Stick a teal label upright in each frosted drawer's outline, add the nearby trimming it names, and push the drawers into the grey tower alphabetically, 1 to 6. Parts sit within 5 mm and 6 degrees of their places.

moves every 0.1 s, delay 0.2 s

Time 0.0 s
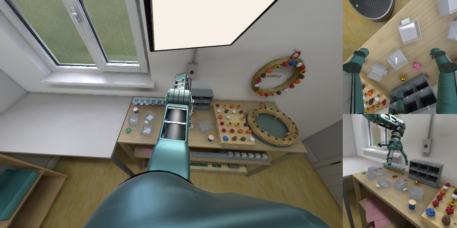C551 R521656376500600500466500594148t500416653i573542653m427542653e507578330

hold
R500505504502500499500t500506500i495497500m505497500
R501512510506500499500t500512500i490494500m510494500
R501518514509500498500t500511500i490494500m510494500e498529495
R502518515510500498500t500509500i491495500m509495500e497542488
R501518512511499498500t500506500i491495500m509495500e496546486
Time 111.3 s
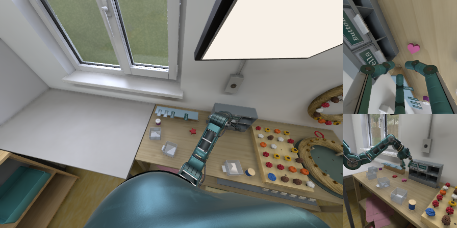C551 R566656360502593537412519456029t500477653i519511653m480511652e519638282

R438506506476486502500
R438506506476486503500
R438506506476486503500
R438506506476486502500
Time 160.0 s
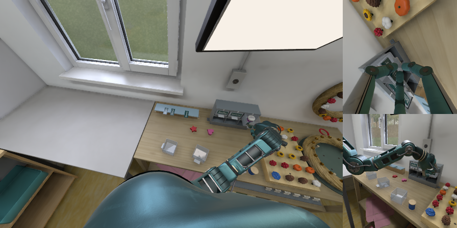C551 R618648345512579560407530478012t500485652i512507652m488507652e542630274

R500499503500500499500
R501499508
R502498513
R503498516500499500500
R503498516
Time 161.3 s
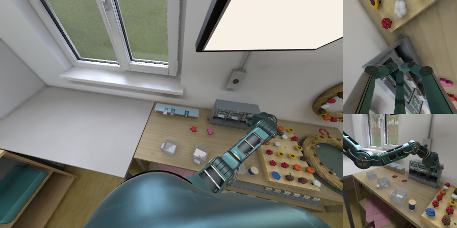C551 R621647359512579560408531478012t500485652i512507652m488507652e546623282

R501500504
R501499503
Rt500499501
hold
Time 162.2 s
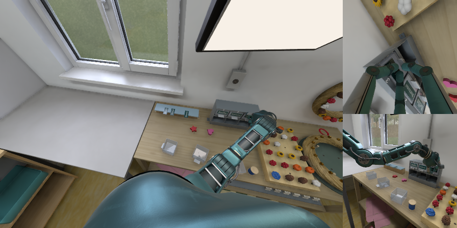C551 R621646361512579560408531478011t500487652i512507652m488507652e547622284

R476498475500502501500t500498499m497502500
R464502475500505502500t500502499m501500500
R453505477500509504500t500503500
R446507479501512506500t500502500
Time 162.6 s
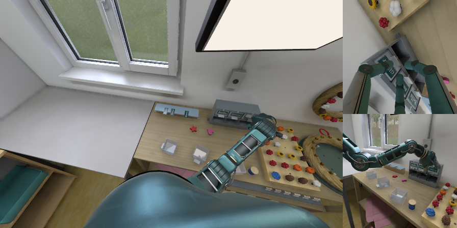C551 R614645352513579560407531480030t500475653i519511652m479512653e538631277

R444508479501514507500
R444508478501515508500
R445508478501516508500
R444508479500516508500
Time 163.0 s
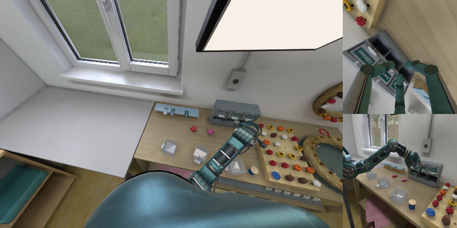C551 R592648343518579559403523498028t500478653i519511652m481511653e521642269

R444508479500516508500
R444508479501516508500
R445509479501516508500
R447508480500515507500
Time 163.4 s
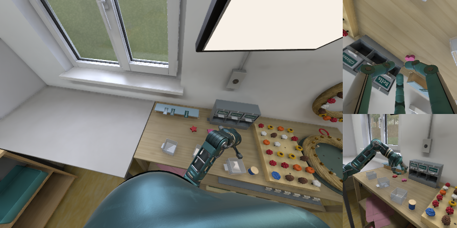C551 R572651335522580555403514519028t500478653i519511652m481511653e510646263

R451507481500513507500
R456507483500511506500
R462507485500508504500
R468507488500504503500
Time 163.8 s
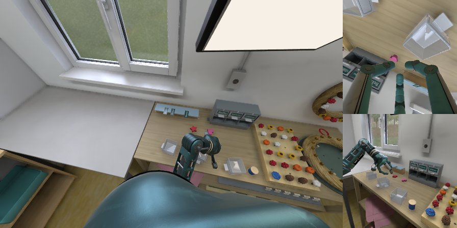C551 R547654325526582551409503542028t500478653i519511652m481511653e499648252

R473508490500502502500
R481510493
R489511496
R496509499
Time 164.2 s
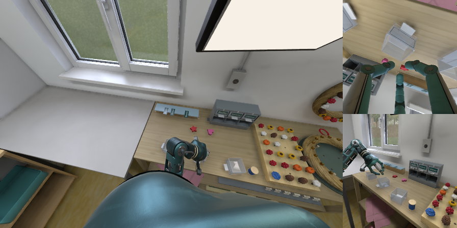C551 R535658319527582550412501547028t500478653i519511652m481511653e497649245

hold
R500501500
hold
hold
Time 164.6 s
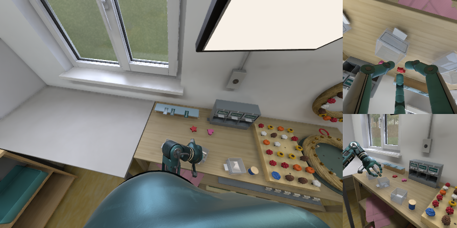C551 R533661319527583550412500547028t500478653i519511652m481511653e496649243

R500504502
R501511505499500501500
R502517506
R503519507
R503517505
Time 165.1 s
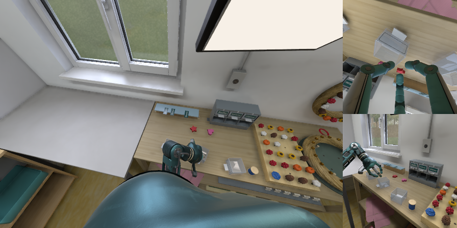C551 R533664320526583549412500547028t500478653i519511652m481511653e496649243

R502512504
R501507502
hold
R500501500
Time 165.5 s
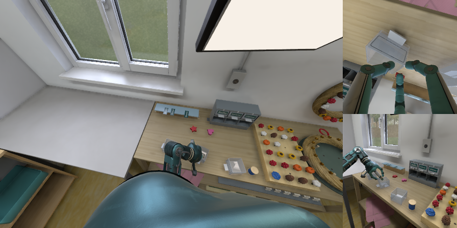C551 R534670322526583549412500547028t500478653i519511652m481511653e496649242

hold
Rt500501500m501499500
Rt500505500i496498501m505497500
Rt500505500
Rt500505500i496498500m505497500
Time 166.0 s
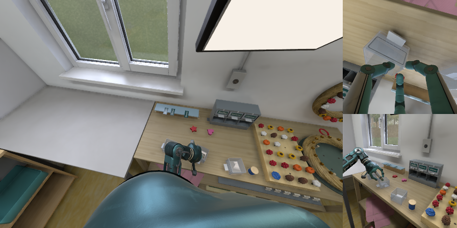C551 R534671322526583549412500547026t500479653i519511652m482510653e496649242

Rt500505500i495497500m505497500
Rt500505500i495497500m505497500
Rt500505500i495497500m505497500
Rt500505500i495497500m505497500
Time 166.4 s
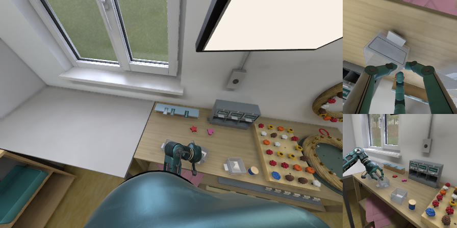C551 R534670322526583549412500547013t500486653i513508653m488507653e496649242

Rt500505500i495497500m505497500
Rt500500499i495497499m501499499
Rt500500499i494496499
Rt500510495i489494493m512493493
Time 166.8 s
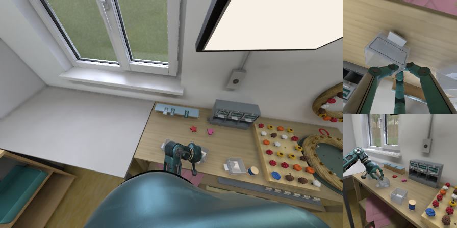C551 R534670322526583549412500547006t500489654i510506654m491505654e496649242

Rt500518492i482489487m520488487
Rt500522488i477487481m525486482
hold
R501494501
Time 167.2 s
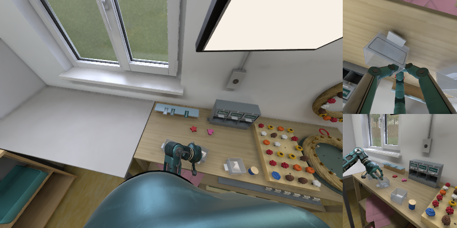C551 R534671322526583549412500547000t500490653i506504652m494503652e496649242

R502486502m522487483
R509479508500499500500
R519478516500498500500
R530481525500495500500
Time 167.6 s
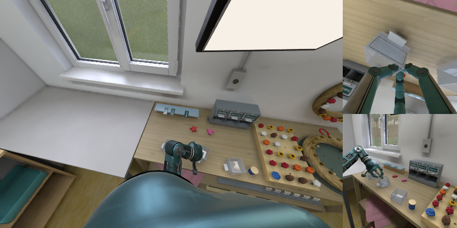C551 R536665324526583549412500547000t500490653i506503652m494503652e497649246

R538486532500492499500
R544491535501490499500
R545495536501490500500
R544499535500490500500
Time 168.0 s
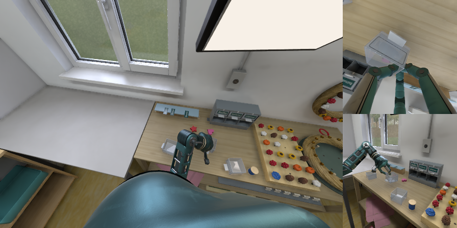C551 R551659336521583552407500537000t500490653i506503652m494503652e502647261

R540502533500490499500
R535506529501492499500t500521487i479487483
R530509526501494499500
R524511522501496499500
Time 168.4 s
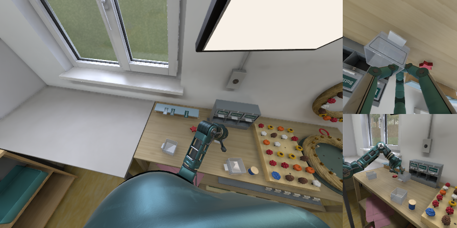C551 R568660350513583554403500524000t500490653i506503652m494503652e513643273

R518512518501498500500
R511513514500499500500
R506512510
R502508506i479487484
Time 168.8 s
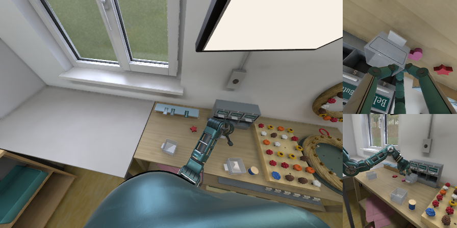C551 R576664358511583555402500520000t500490653i506503652m494503652e517640278

hold
hold
R499500500
hold
R500502502500500499500i480487484m522488483
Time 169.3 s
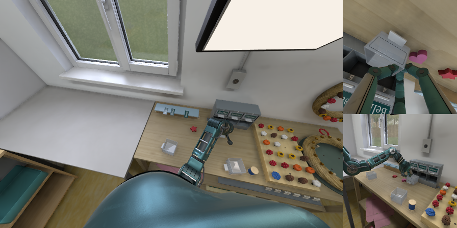C551 R577667360511583555402500519000t500490653i506503652m494503652e518639279

R500505504500500497500
R500507506499501496500
R500507507499501496500
R501505507t501522487i480487485m523488484
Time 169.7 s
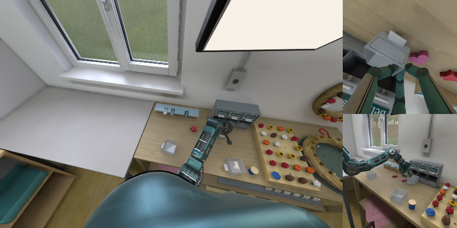C551 R577669362514583554402503520000t500490653i506504652m494503651e518639280

R502503505t501522487i480487485m523488484
R501501503t501522487i480487485m523488484
R500500501i480487484m523488483
Ri480487484m523488483
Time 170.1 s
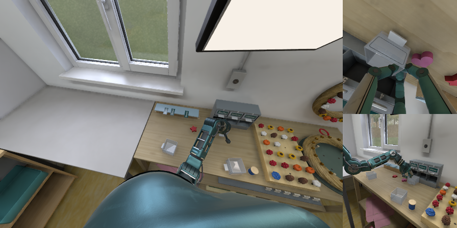C551 R577671364516583554402505520000t500490653i506504652m494503652e518638281

Ri480487484m523488483
Rt501521487i481487485m522489484
Rt500510495i490494494m511494494
Rt500499500i500500501m500500501
Ri501500500m499500500
Rt500499499i501501499m499501499
Rt500499499i502501499m498501499
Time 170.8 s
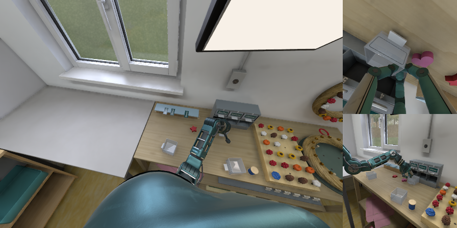C551 R577671364516583554402505520003t500487653i508504653m493504653e518638281

Rt500498499i503502499m497502499
Rt500496500i506503500m494504500
Rt500497500
R500500500t500499500i503502501m496502501
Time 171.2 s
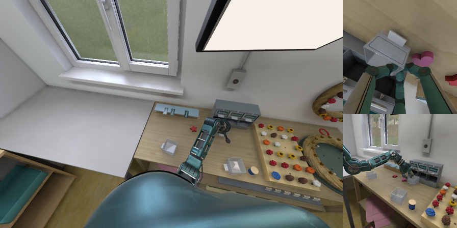C551 R577671364516583554402505520009t500485652i510506652m490506651e518638281

Rt500501500
R500497499
R499491497
R496485494
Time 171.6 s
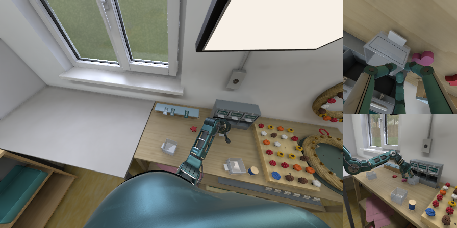C551 R577670364516583554402505520015t500484653i514508653m487508652e518638281

R493480493500501500500
R484480496504506502500
R473483501510513505500
R467489505517520508500
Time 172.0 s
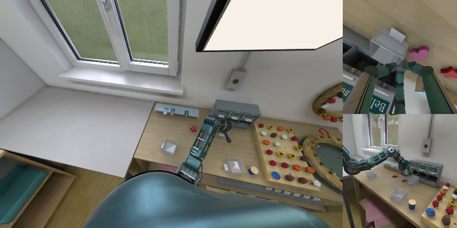C551 R574663362517582555403504524015t500484653i513508653m487508652e516639280

R467493507521525510500
R469496506524528511500
R470496507525529511500
R470497507525530512500
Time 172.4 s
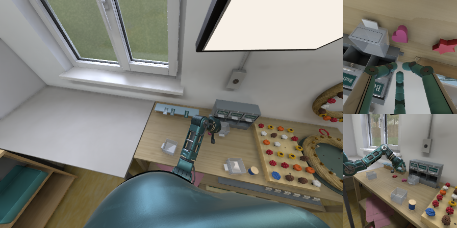C551 R560659364529566569418480553015t500484653i513508653m487508652e508642277

R470497508524529512500
R470496508524529512500
R470496508525529512500
R470496508524529511500
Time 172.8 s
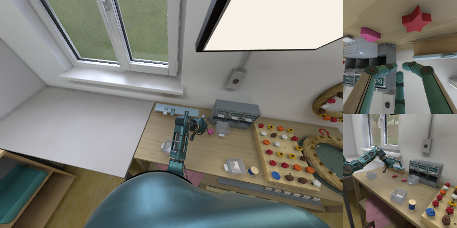C551 R548657368550547573451446569015t500484653i513508653m487508652e501643277

R472496508522527510500
R475496508521524510500
R478497507519521509500
R478497506515518507500
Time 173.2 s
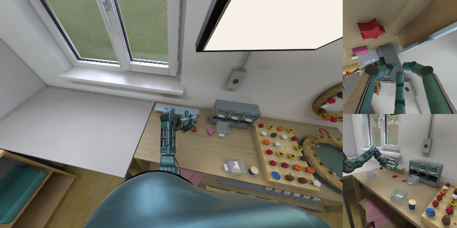C551 R536655371571533562488420558015t500484653i513508653m487508652e495641282

R478496506512514506500
R480496506508510504500
R483497505505506503500
R489498502
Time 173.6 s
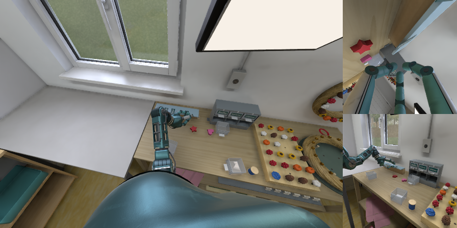C551 R527653373581530551506410543015t500484653i513508653m487508652e491638288

R495499501
hold
hold
R501501500
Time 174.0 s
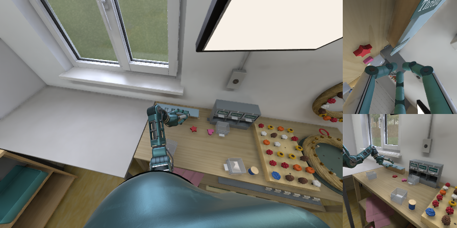C551 R524653374582530549508409541015t500484653i513508653m487508652e489637289

R501505502498500500500t500494500i505503500m495503500
R502511504496500500500t500488500i510506500m490506500
R502514507495500501500
R502515508495500501500
R502512511496500501500t500498500
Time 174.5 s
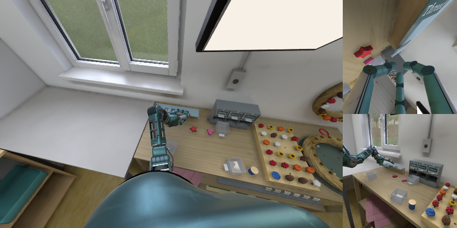C551 R525656375582532548508411545028t500477653i519511653m481511652e490635292

R503509512
R502504512
R502501509499500500500
R501500505
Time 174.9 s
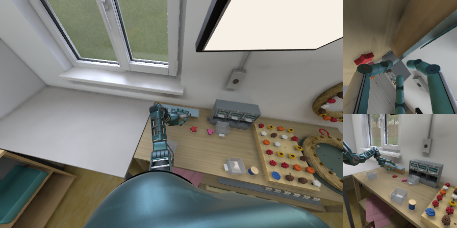C551 R526660379581535547509413549038t500473653i523513653m477513652e490633295

hold
hold
R500499500
Rt500503500i497498500m502499500
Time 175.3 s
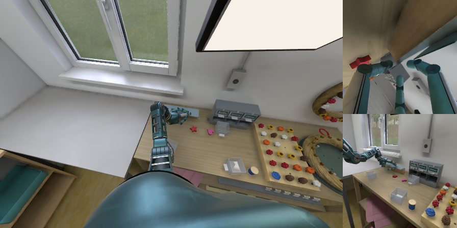C551 R526661381581535546509413549038t500473653i523514653m477514652e490631298

R500500499t500505500i495497500m504498500
R499500499501500501500t500505500
R499500498t500505500i495497500m504498500
Rt500505500i495497500m504498500
R500500498t500505500i495497500m504498500
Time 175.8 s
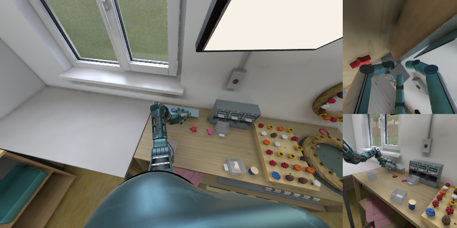C551 R526661381581535547510413549029t500477653i519511653m480512652e490632297

R499501498t500505500i495497500m504498500
R499501498t500506500i495497500m504498500
R500500498t500506500i495497500m504498500
R500500498t500506500i495497500m504497500
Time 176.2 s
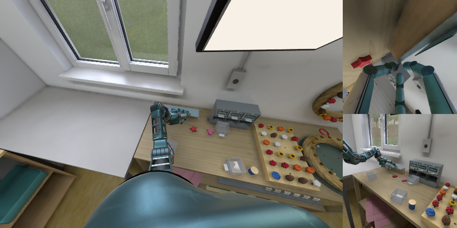C551 R526661380581536547510413549018t500483653i514508653m484509652e490632297

R500500498t500506500i494497500m504497500
R499500498t500506500i494497500m505497500
Rt500506499i495497499m502499500
R500501499t500503498i496498497m503498498
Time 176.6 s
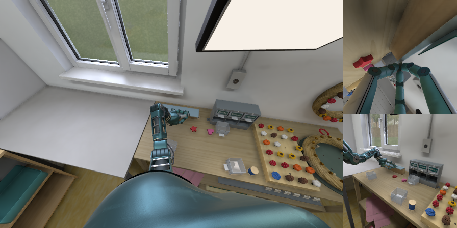C551 R526661379581536547510413549006t500490653i508505653m488507653e490633296

R500501498t500503497
hold
R500499499
R500496500501500499500
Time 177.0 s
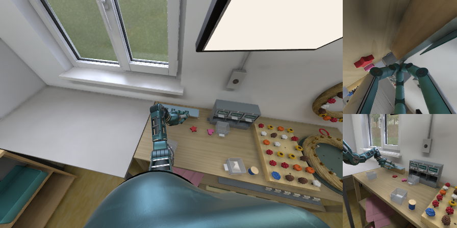C551 R526661379581535547510413548003t500490653i507504653m491505652e490633295

R500493501502500499500
R500491502503500499500
R500488502504500499500
R500483501507500499500
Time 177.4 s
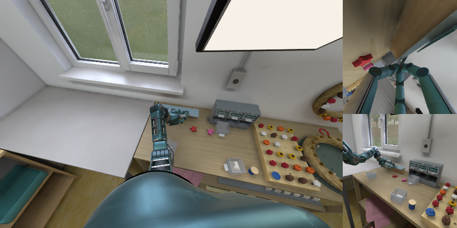C551 R526660379581534547509412547003t500490653i507504653m491505651e490633295

R500482500509500499500
R500488500507500499500
R500496500
hold
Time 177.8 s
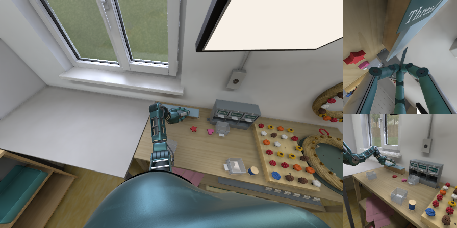C551 R526653380582528550508408538003t500490653i507504652m491505651e490634293

R500500500500500499500
hold
hold
R507500494501500501500t500502499i498499499
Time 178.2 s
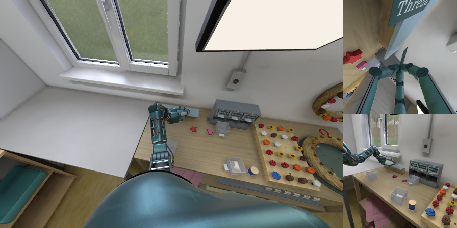C551 R526652380582526551507407536003t500490653i507504652m491505651e490634293

R515499487503502503500t500501500i499500500
R524498480507505508500t500499500i501500500m499500500
R530498476512509513500t500499500i501501500m499501500
R535500473518513519500t500498500i502501500m498501500
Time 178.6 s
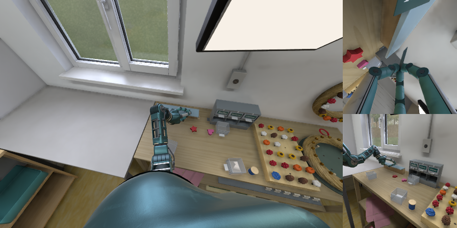C551 R530652376582527550511406533003t500490653i507504653m491505651e493637289

R536502473522516524500t500497500i503502500m497502500
R536504472524518526500t500493500i507504500m494503500
R535506472525518526500t500492500i507504500m495503501
R535508471525518526500t500493499m497502501
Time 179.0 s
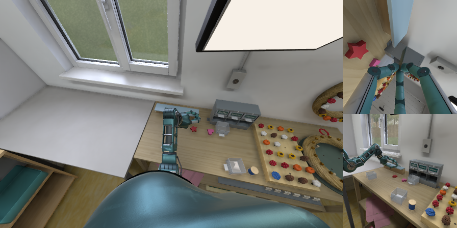C551 R545653365581540543543410502008t500487653i509505653m488507651e501642279

R535508471525518526500t500495499
R535509472525518527500
R534510472525517526500t500499500
R532512474523516524500
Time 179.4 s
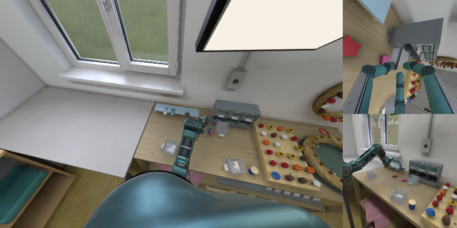C551 R560657352573556539568440458021t500479652i516509653m485509652e507645268

R530515476521514522500t500501500
R528518480517511518500t500502500
R526521483512508514500t500502500
R521521489506505508500t500502501
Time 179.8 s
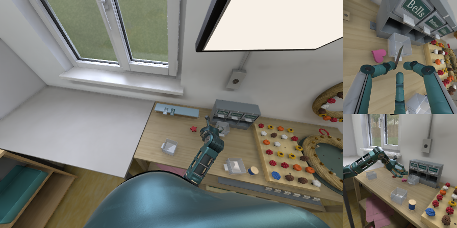C551 R572661343562565543570479432022t500479652i516509653m484509652e509647260

R516520495502502504500t500502501
R510517502
R505513505
R501507504t500501500
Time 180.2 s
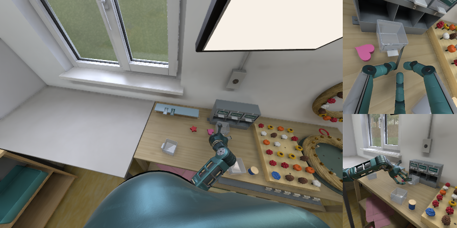C551 R581670338556569546565498424020t500481653i516509653m484509652e510647258

hold
hold
hold
hold
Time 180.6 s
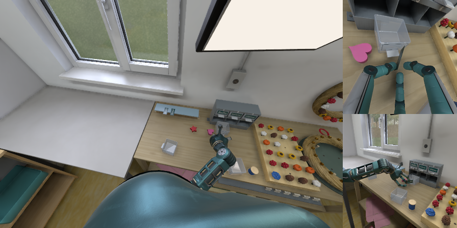C551 R582674339556569546566497425019t500482653i516509653m484509652e511647258

R500499508500498500500
R500499514501494499500t500499499
R500499516501488499500
R501500513500484500500
R502499510500484500500
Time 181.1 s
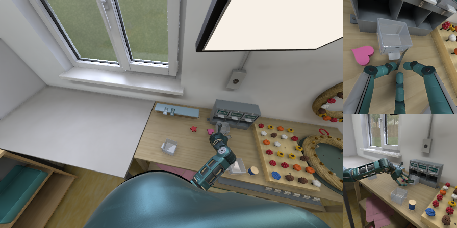C551 R582674342554568549569497427019t500482653i516509653m484509652e513646260

R502499508500486500500
R502500506500489500500
R502500505499492500500t500500501
R502500504
